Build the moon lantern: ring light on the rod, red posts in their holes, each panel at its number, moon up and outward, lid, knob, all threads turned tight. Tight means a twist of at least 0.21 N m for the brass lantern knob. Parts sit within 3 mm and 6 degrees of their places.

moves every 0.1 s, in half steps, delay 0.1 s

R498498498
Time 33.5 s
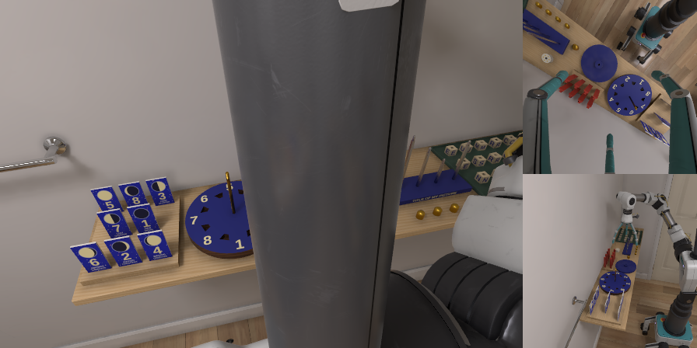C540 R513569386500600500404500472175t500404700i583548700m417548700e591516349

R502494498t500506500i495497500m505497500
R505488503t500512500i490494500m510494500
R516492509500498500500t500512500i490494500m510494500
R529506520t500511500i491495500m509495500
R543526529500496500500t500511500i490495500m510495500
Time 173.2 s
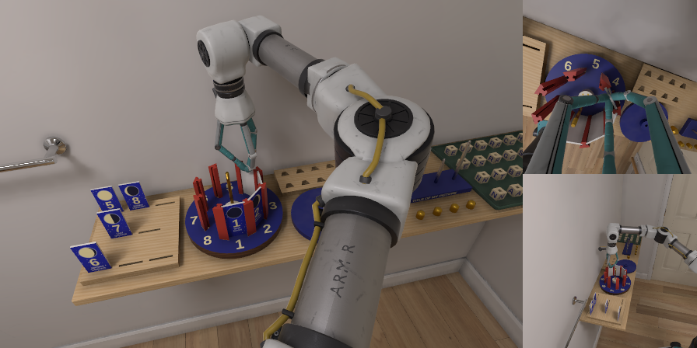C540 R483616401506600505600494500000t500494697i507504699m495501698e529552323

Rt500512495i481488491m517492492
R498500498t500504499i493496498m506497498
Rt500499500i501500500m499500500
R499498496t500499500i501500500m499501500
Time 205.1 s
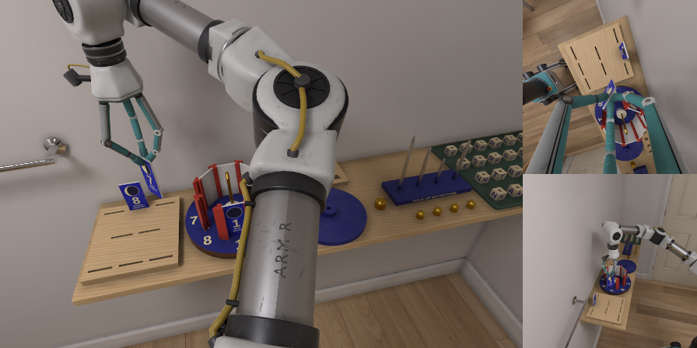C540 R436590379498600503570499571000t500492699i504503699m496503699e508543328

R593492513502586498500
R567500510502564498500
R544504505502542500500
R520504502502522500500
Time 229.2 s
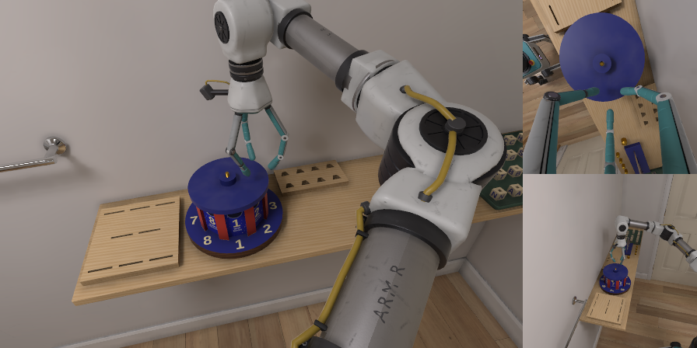C540 R493604387501600501565499576048t500470699i526515699m474516700e543551315

R651542508500528500500
R653542509500528500500
R653542509500528500500
R653542509500526500500e535522470
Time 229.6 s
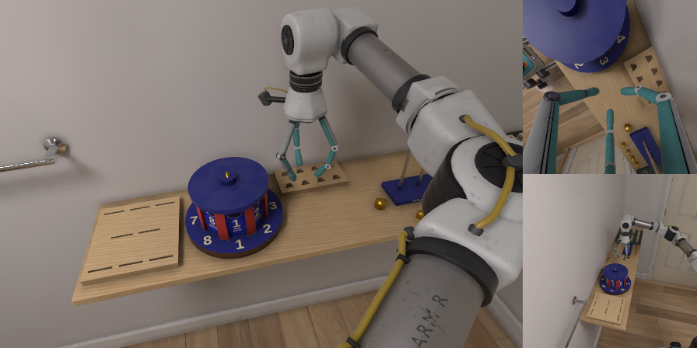C540 R519612389500600501577499564048t500470699i526516699m474516700e553557307

R653542509500526500500
R654542507500526498500
R649546508500526498500
R629560506498524498500
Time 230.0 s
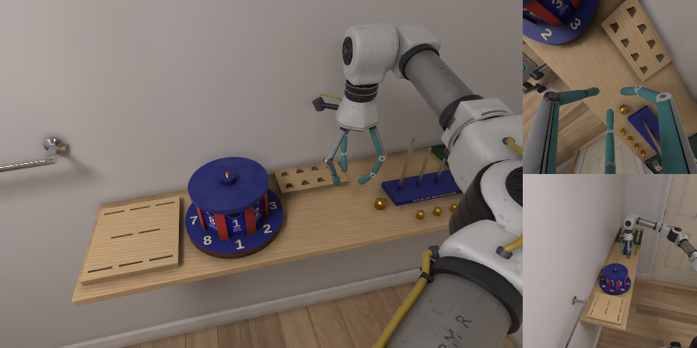C540 R545620391499600501586500552048t500470699i526516699m474516700e559561303

R601572504500518500500
R561570502500512498500
R531558498
R509534496m500499500
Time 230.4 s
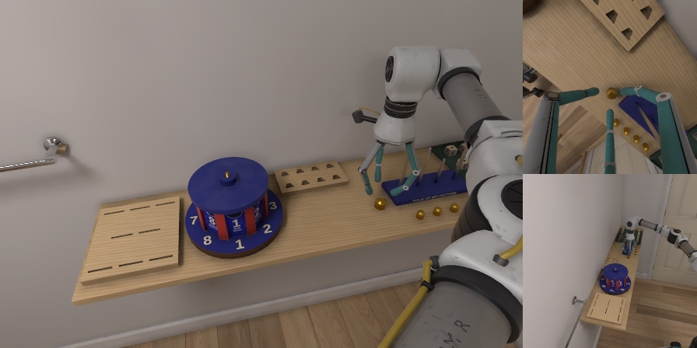C540 R564631392499600500591501541048t500470699i526516699m474516700e560565302

hold
hold
hold
R496496497
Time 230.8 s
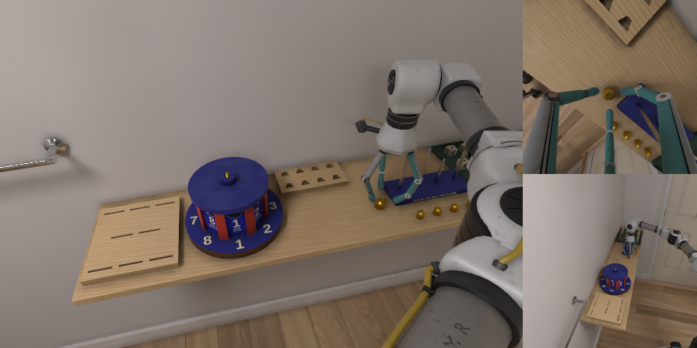C540 R566636392500600500591500540048t500470699i526516699m473515700e560567302

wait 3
R496496497
hold
hold
R497514495t500505500i496497500m505498500
R497530495
R497536495t500505500i496497500m505498500
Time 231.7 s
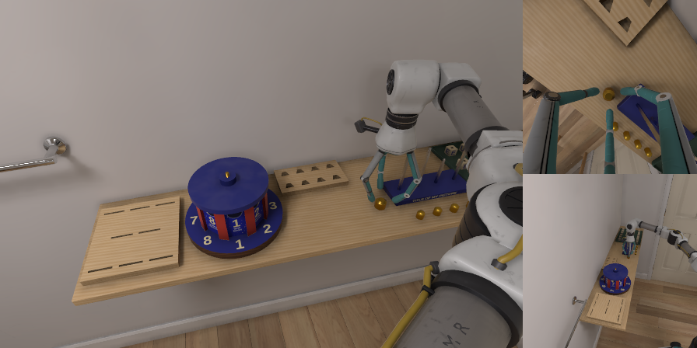C540 R566636393500600500591500540046t500471699i525515699m475515700e560567302

R497530495t500505500i496498500m504497500
R497516495t500505500i496498500m504497500
Rt500505500i496498500m504497500
Rt500505500i496498500m504497500
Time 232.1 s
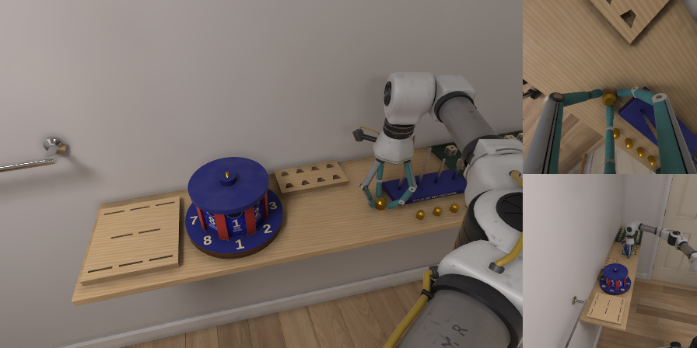C540 R565642392500600500591500541031t500478699i519511699m481511700e561569302

Rt500505500i496498500m505497500
Rt500499500i496498500m501500500
Rt500499500i500499500m500500499
Rt500508497i492495497m510494496
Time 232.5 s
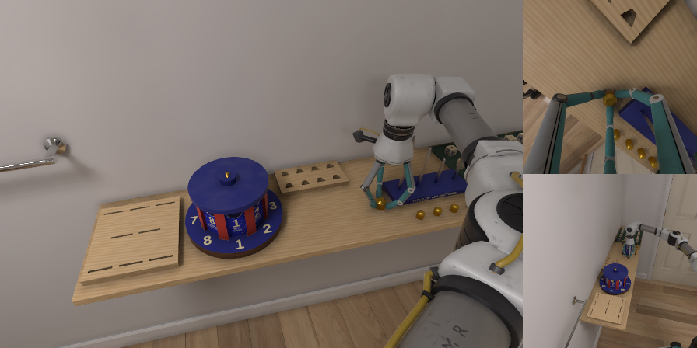C540 R565642392500600500591500540025t500481700i516509700m483510700e561569301

R498494498t500515496i485491494m518490494
R498484498t500513496m516490494
R498470498t500513496i483491494m517489494
R497454495m517488493
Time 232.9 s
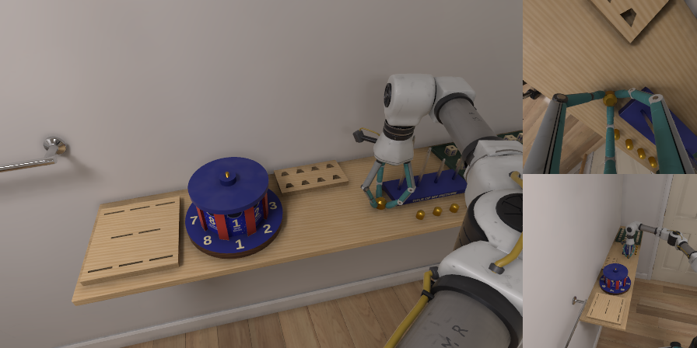C540 R566642392500600500591500540022t500483699i515508699m485510699e561569302

R497440495i483491493
R497424495t500514496i482490493m519488493
R496414497t500516495i480488492m522487492
R496420497t500518494i478487491m524486490
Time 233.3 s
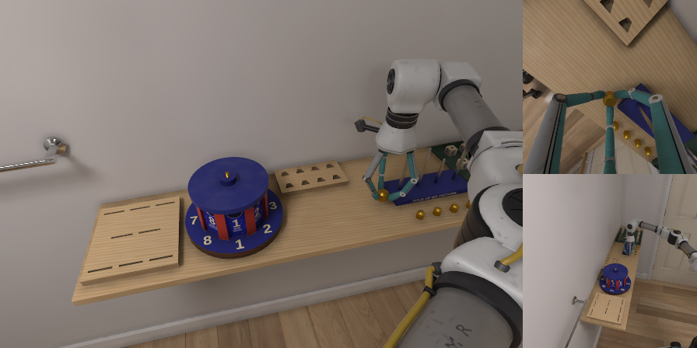C540 R566634392500600500591500540022t500483699i514508699m484509699e561567302

R499436496t500519493i476487490m525485489
R499462496
Re490488510
hold
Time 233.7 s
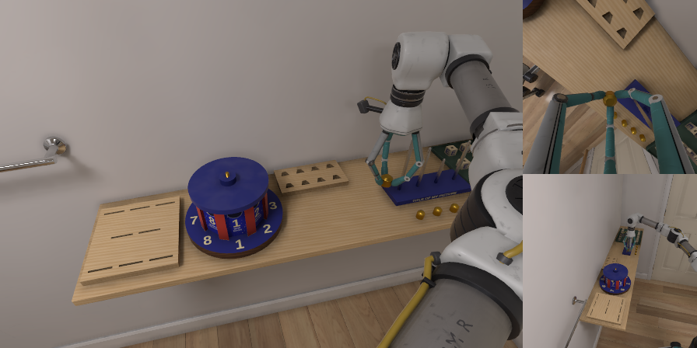C540 R566623392500600500591500540021t500484698i514509699m485510699e559563303

hold
hold
hold
R481490494500492500500
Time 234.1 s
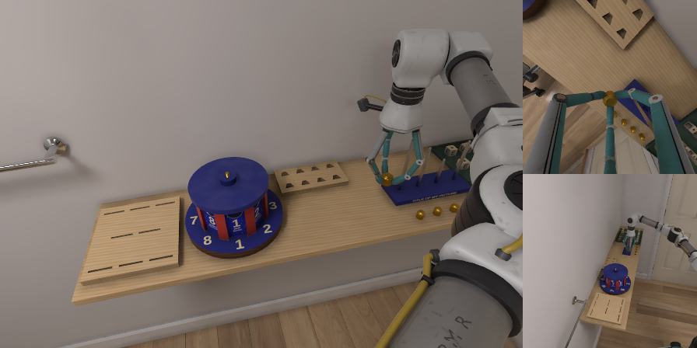C540 R566623392500600500591500540021t500484698i514509699m485510699e559562303

R458486494500482500500
R424476491500466500500
R396468489502452500500
R368462485502440500500
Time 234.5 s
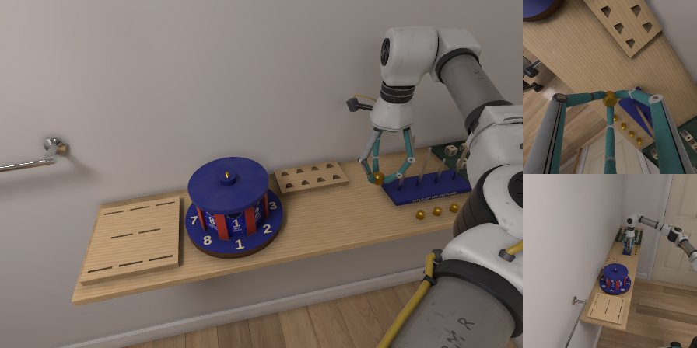C540 R558621392500600500586500551021t500484698i514509699m485510699e559561302

R350456484502432500500
R340456484500428500500t500517494
R338454485500426500500
R338454485500426500500e460474537
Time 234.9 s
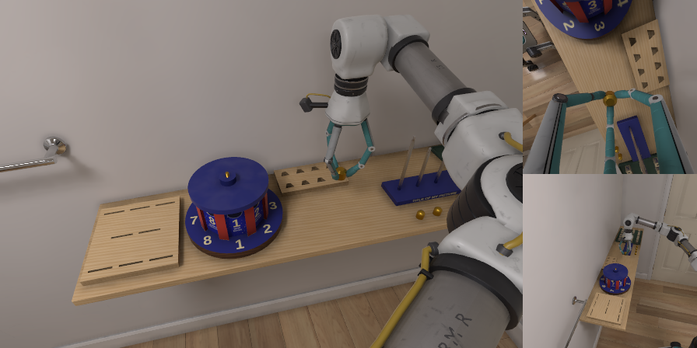C540 R534614390501600501560499580021t500484698i514509699m485510699e558559303

R338454485500426498500e451470539
R338454483500426498500e445468542
R338454483500426498500
R340454486500426500500
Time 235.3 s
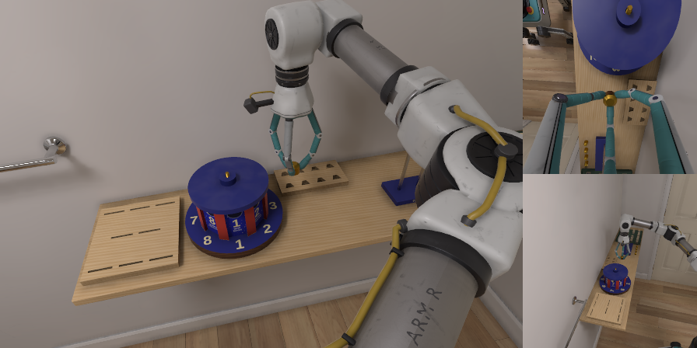C540 R507607388501600502521498598021t500484698i514509699m485510699e550554310

R344456484500428500500
R358462485502434500500
R380474488502444498500
R416496491502462500500
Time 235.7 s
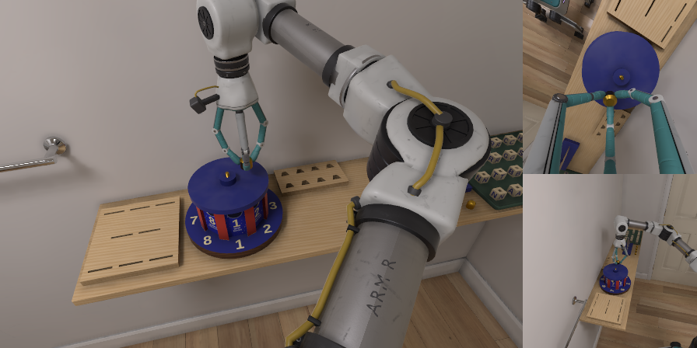C540 R481600387501600503480497598021t500484698i514509699m485510699e538550317

R452516494500478500500
R478520496m526485489
hold
hold
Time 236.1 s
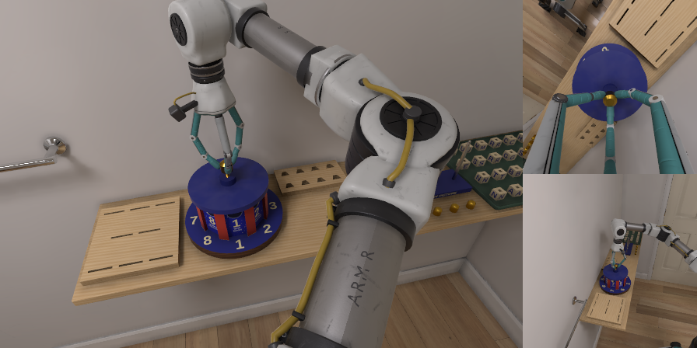C540 R473603386501600503467497594021t500484698i514509699m485510699e533550321

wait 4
R500498498
Re500496500
hold
R501496496
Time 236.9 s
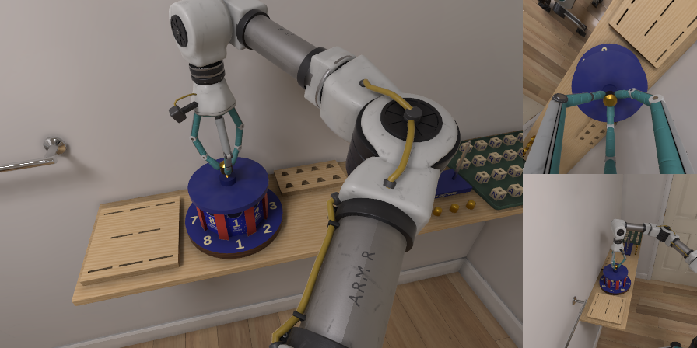C540 R473603386501600503467497594021t500484698i514509699m485510699e533550321

hold
hold
hold
R496498497
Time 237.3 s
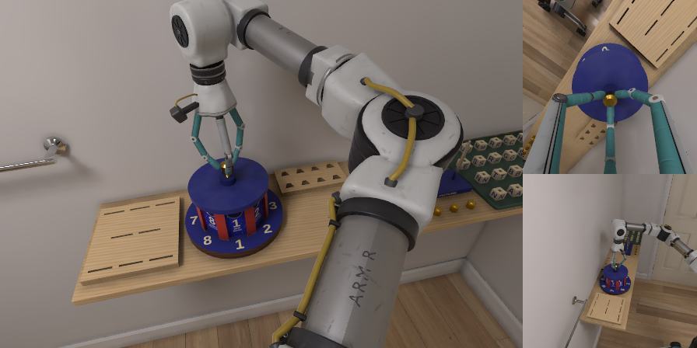C540 R473603386501600503467497594021t500484698i514509699m485510699e533549320

R495500497
R495504497
R497504495
R499506496
R499506496
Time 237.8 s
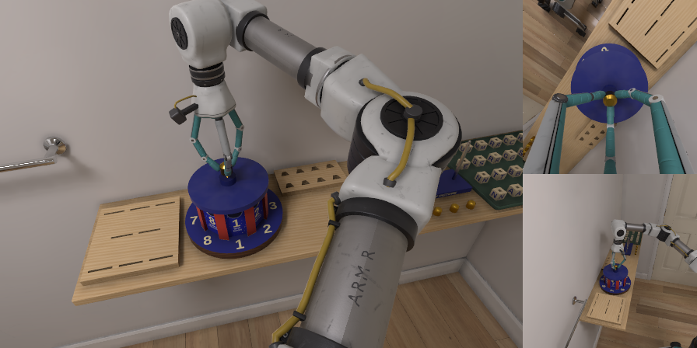C540 R473604386501600503467497594021t500484698i514509699m485510699e533549320

R498504498
R498502498t500516495i475488490m526484488
hold
hold
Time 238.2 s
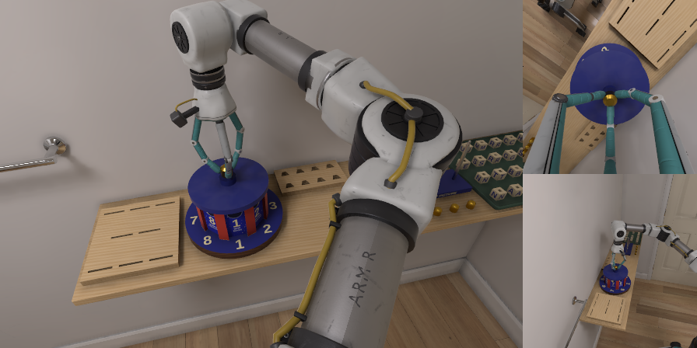C540 R473605386501600503467497594021t500484699i514509699m485510699e533550321

R498498498500522500500
R498498498500548500500
R496498497500588498500
R496498499500618498500
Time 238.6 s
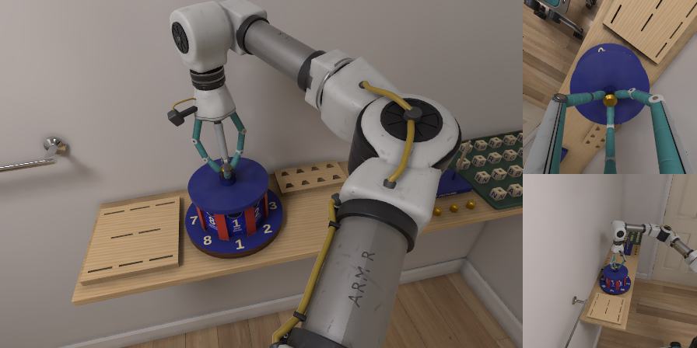C540 R473605386501600503482497598021t500484699i514509699m485510699e533550321

R496498499500640498500e487492503
R496498499500650500500
R496498499502652500500
R498498502500652500500
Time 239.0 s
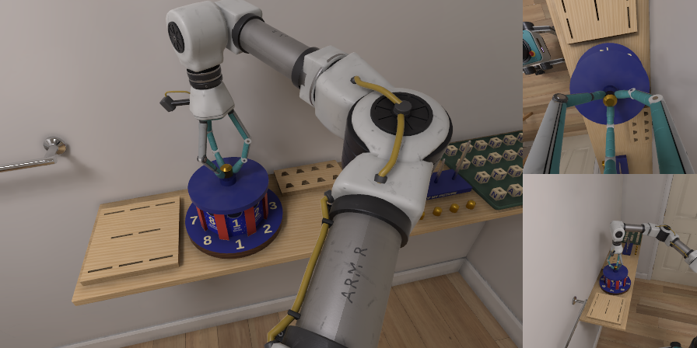C540 R473605386503600501557498582021t500484699i514509699m485510699e531549321

R498498502500652500500e491496504
R498498502500652500500
R498498502500652500500
R500498500500652498500
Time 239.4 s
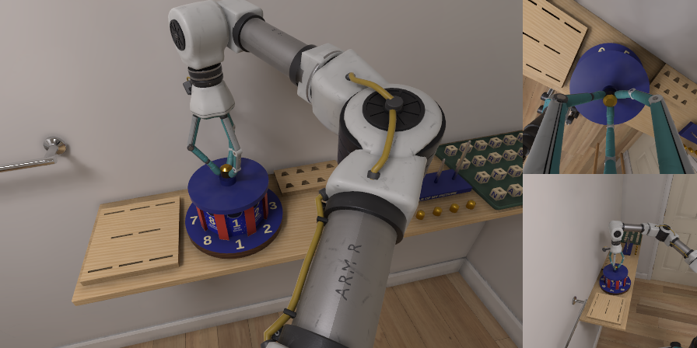C540 R473605386503600498600498509021t500484699i514509699m485510699e529548322

R500498500500652498500e500496498
R500498500500652498500
R500498500502652500500
R502498500502652500500
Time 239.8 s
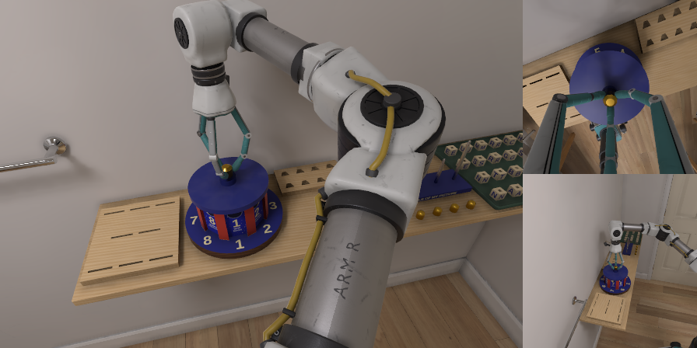C540 R473605387501600496570497429021t500484698i514509699m485510699e529547322

R502498498502652500500e509496494
R502498498500652500500
R501498496500652500500
R501498496500652500500e510494492
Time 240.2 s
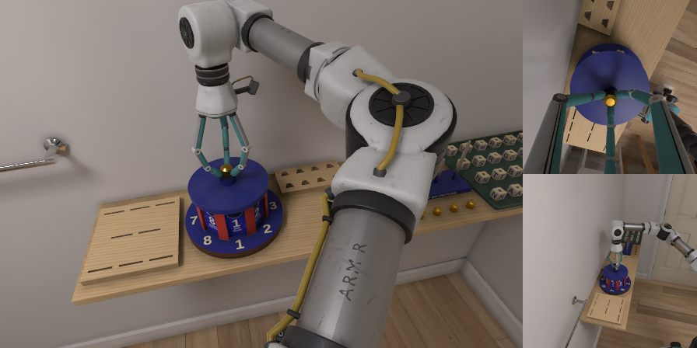C540 R473605387498600498491497400021t500484698i515509699m485511699e531546320

R501498496500652500500
R501498496500652500500
R499498496500652500500e508488489
R499498496500652500500
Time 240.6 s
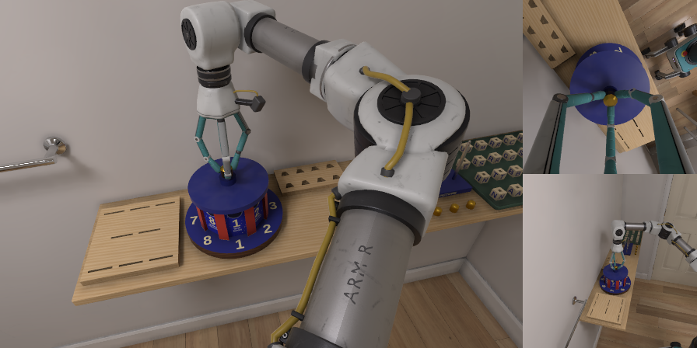C540 R473606386497600500418497443021t500484698i515509699m486511699e533544319

R499498496500652500500
R499498496500650500500
R497498495500632500500
R497498495500606500500t501515496i475489490m526482488e496490497
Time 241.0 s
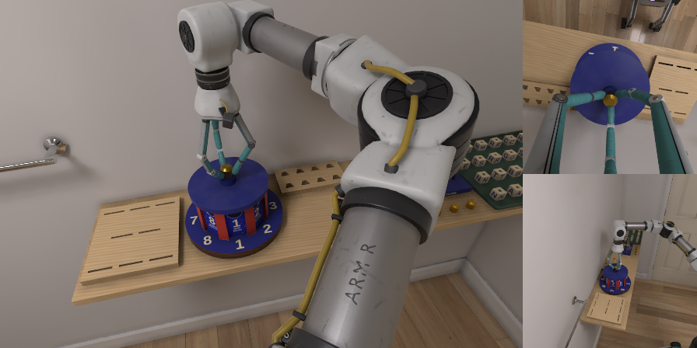C540 R473606386498600502404497526021t500484699i515509699m486510699e533542317

R498498498500566500500
R498498498
Rt501516495i474489489m526483487
hold
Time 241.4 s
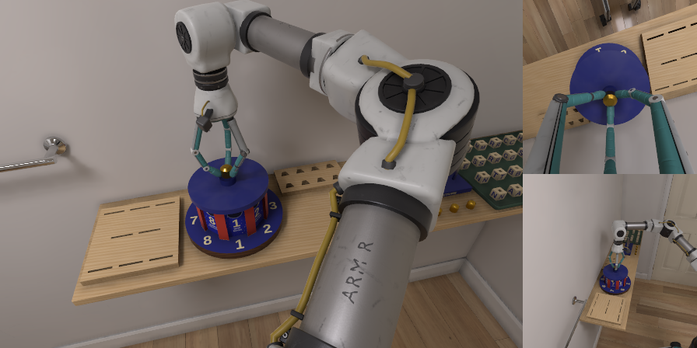C540 R473606386499600503420497560021t500484699i515509699m485510699e533540317

hold
R498498498502498500500t501512497i481492493m520487492
R499498496502494500500t500504499i493497498m507496498
R501498496500482498500t500499500i501500500m499500500
R500498498500468498500t500499500i501501500m499501500
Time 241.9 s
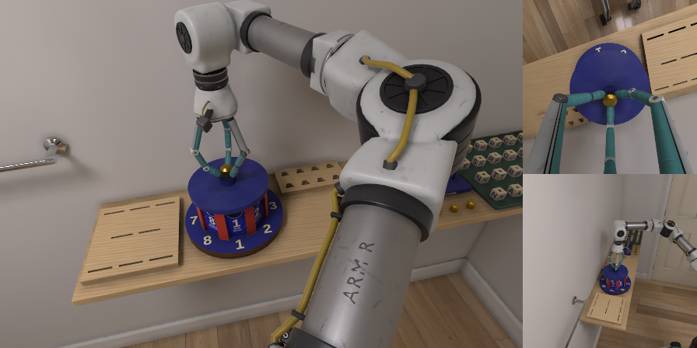C540 R473606386499600503419497559023t500483699i515509699m485510700e533540316

R498498498500444498500t500498500i501500500m499501500
R498498498500418498500t500498500i501500500m499501500
R498498498501390496500t500496500i503501500m497502500
R498496498501370496500t500497500e499512506
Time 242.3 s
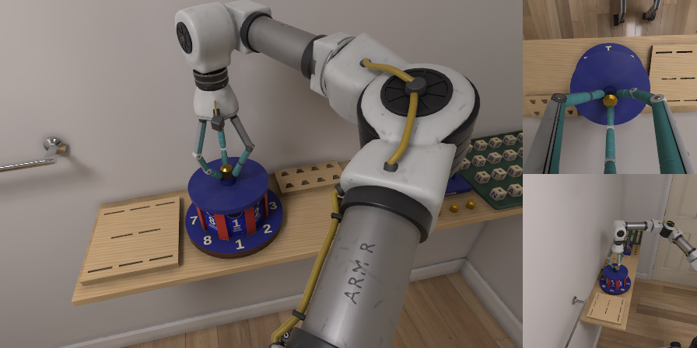C540 R473606386499600503404498528028t500480699i517511699m482512700e533541317

R498496498501360496500m499500500
R498496498501354496500t500499500m499499500
R498496498501354496500
R498498498501352496500e496512507
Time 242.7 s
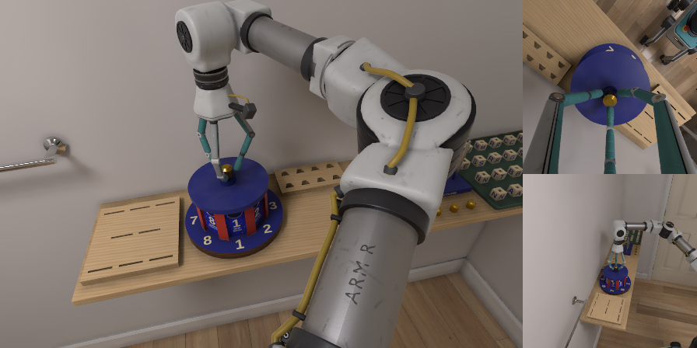C540 R473606386499600502413500450033t500477699i520512699m480512700e533543318

R496496497501352496500
R496496497501352496500i501500500
R496496497501352496500
R498498498501352496500
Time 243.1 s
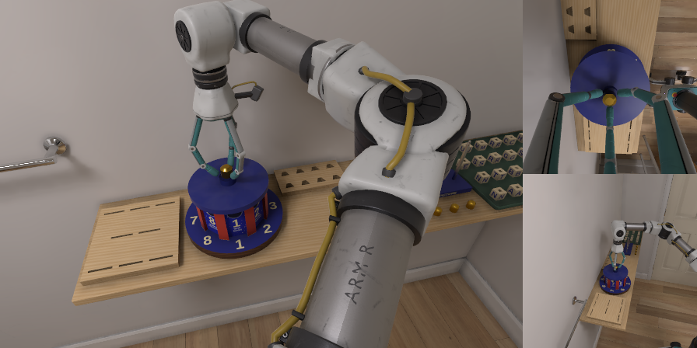C540 R473605386499600502480502402033t500477699i520512699m480511700e533544319

R498496498500352498500e499510504
R498496498500352498500
R498496498500352498500
R498496498500352498500
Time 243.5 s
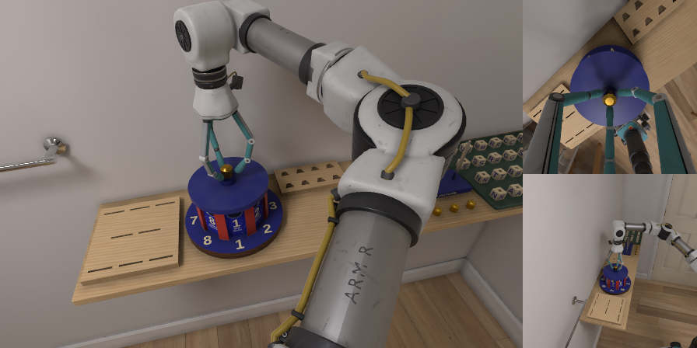C540 R473605386499600501561501421034t500477699i520512700m480511700e533546319

R500498498500354498500
R498496498500354498500e499510504
R498498498500352498500
R498496498500352498500
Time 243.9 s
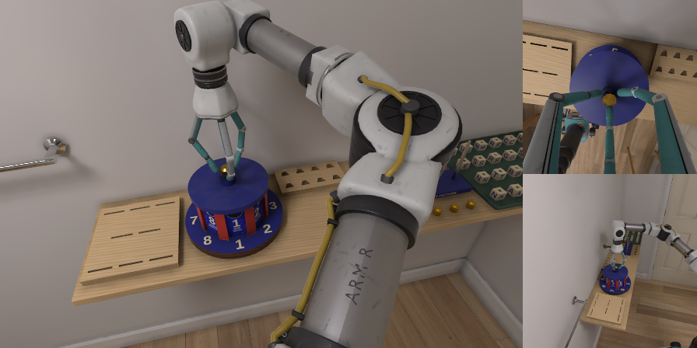C540 R473605386500600501600500493034t500477699i520512700m480511700e533548320

R498496498500352498500
R498498498500352498500e499508504
R498496498500352500500
R498496498500352500500
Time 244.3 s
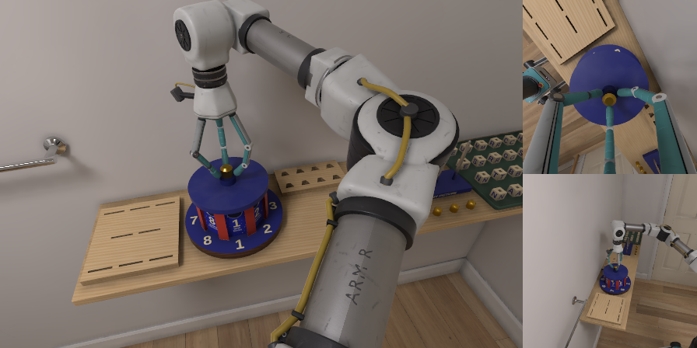C540 R473605386500600501570499571034t500477699i520512700m480511700e532549321

R498496498498352500500
R498498498498356498500
R498496498500374498500e495504505
R498496498500398500500
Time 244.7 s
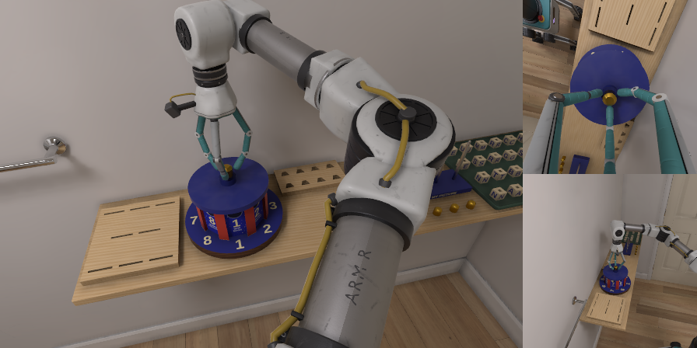C540 R473605386500600500494500600034t500477699i520512700m480511700e532550321

R498496498500436500500
hold
hold
hold
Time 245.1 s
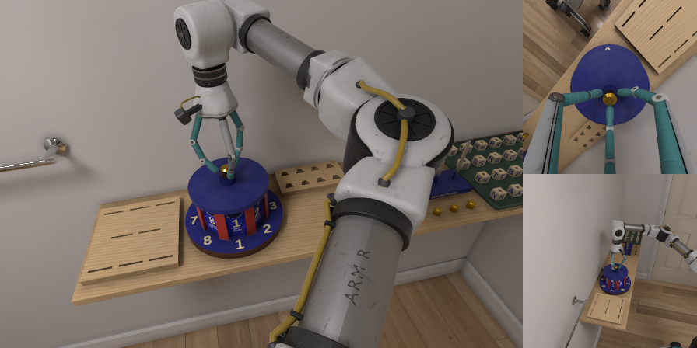C540 R473605387500600500459500591034t500477699i520512700m480511700e532550321

hold
R498498498t500502500i497499500m503498500
R498500498t500505500i496498500m505497500
Ri496498500
Rt500505500i496497500m505497500
